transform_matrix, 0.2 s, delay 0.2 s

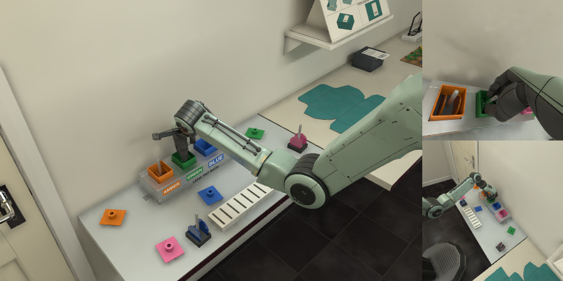R 733 30 109, 3 -2 -100, 84 -54 4, 18, tips 19 38 148, 31 75 150, 8 75 149, -13 48 79. Base. Camera 34 570 843, 57 -54 -62, -71 -70 -4
matrix: 0.541 0.840 0.030 0.733 0.841 -0.541 -0.023 0.030 -0.003 0.038 -0.999 0.109; gripper: 0.018; thumb: 0.019 0.038 0.148; index: 0.031 0.075 0.150; middle: 0.008 0.075 0.149; ring: -0.013 0.048 0.079
base: 0.000 0.000 0.000

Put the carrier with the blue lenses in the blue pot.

matrix: 0.541 0.840 0.032 0.723 0.841 -0.540 -0.023 0.038 -0.003 0.039 -0.999 0.189; gripper: 0.019; thumb: 0.020 0.038 0.148; ring: -0.013 0.049 0.079
